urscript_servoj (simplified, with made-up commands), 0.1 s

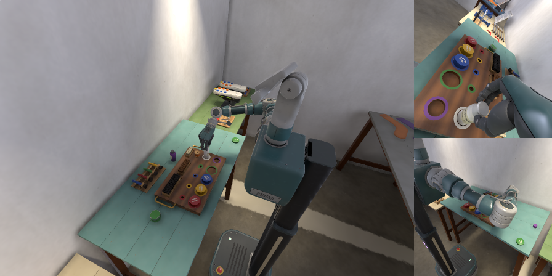R joints 15 76 -30 105 110 -62 -71, 408 -282 917, 2 4 -100, 17 98 4, 21, tips 14 29 124, 24 65 125, 6 66 125, -10 43 56, -22 42 51. Torso joints 752. Base. Camera 84 564 1754, 28 -71 -64, -92 -39 3
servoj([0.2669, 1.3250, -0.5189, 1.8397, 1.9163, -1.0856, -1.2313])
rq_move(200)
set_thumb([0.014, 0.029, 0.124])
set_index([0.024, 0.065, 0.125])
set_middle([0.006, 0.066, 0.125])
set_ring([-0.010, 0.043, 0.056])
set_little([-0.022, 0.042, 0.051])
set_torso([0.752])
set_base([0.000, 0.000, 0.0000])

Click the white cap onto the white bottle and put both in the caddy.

servoj([0.2607, 1.3129, -0.5251, 1.8291, 1.9065, -1.0792, -1.2403])
rq_move(240)
set_thumb([0.017, 0.054, 0.115])
set_index([0.022, 0.053, 0.122])
set_middle([0.006, 0.052, 0.120])
set_little([-0.022, 0.042, 0.050])
set_base([0.000, 0.000, 0.0002])
